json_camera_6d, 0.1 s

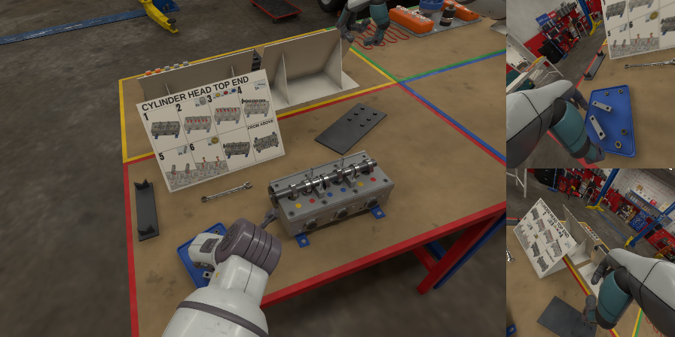R 291 -345 807, 10 67 73, -74 -44 51, 13, tips 24 35 134, 26 82 135, 9 55 92. L -81 239 703, 10 67 74, 90 25 -35, 60, tips 21 -3 153, 21 -112 155, 9 -54 93. Base. Camera 752, -9 -67 -73
{"right": {"position": [0.291, -0.345, 0.807], "rotation": [-0.666, 0.591, -0.455, -0.739, -0.444, 0.506], "gripper": 0.013, "thumb": [0.024, 0.035, 0.134], "index": [0.026, 0.082, 0.135], "middle": [0.009, 0.055, 0.092]}, "left": {"position": [-0.081, 0.239, 0.703], "rotation": [0.417, -0.698, 0.582, 0.904, 0.252, -0.346], "gripper": 0.060, "thumb": [0.021, -0.003, 0.153], "index": [0.021, -0.112, 0.155], "middle": [0.009, -0.054, 0.093]}, "base": [0.000, 0.000, 0.000]}

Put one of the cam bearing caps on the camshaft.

{"right": {"position": [0.291, -0.345, 0.807], "rotation": [-0.666, 0.591, -0.455, -0.739, -0.444, 0.506], "gripper": 0.013, "thumb": [0.024, 0.034, 0.134], "index": [0.025, 0.083, 0.135], "middle": [0.009, 0.055, 0.092]}, "left": {"position": [-0.090, 0.252, 0.711], "rotation": [0.288, -0.720, 0.631, 0.954, 0.154, -0.259], "gripper": 0.060, "thumb": [0.021, -0.003, 0.153], "index": [0.021, -0.113, 0.155], "middle": [0.009, -0.054, 0.093]}, "base": [0.000, 0.000, 0.000]}
